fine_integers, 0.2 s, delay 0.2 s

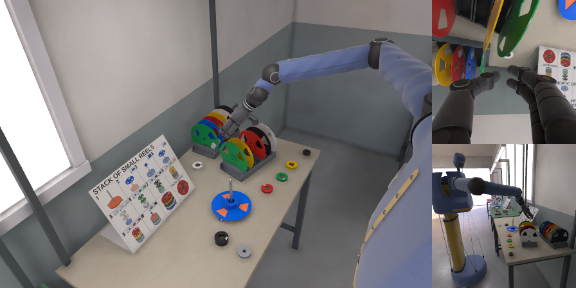R 846 -442 229, 57 15 -81, -16 98 7, 11, tips 0 -18 176, 15 16 178, -15 16 178. Base. Camera 208 611 1040, 45 -68 -58, -85 -52 -4
84575,-44175,22853,-1764,25183,1501,1150,0,-1790,17621,1517,1589,17794,-1517,1632,17806,0,0,0

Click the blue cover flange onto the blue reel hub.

89994,-53023,22078,-296,24516,765,1192,0,-1836,17613,1517,1631,17809,-1517,1674,17821,0,-5,1
